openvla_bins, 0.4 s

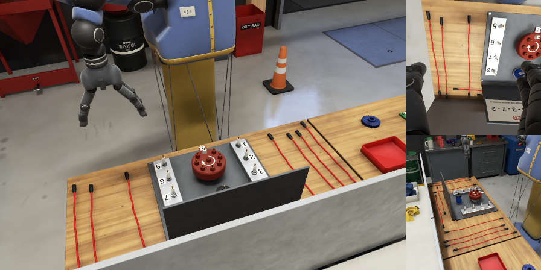R -281 -64 943, 4 74 67, 95 -23 20, 152, tips 0 -92 177, 15 90 178, -15 90 178. Base. Camera 1003, -4 -74 -67

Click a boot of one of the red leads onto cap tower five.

128 128 128 128 128 128 255 128 128 128 128 128 128 128 128 128 53 147 128
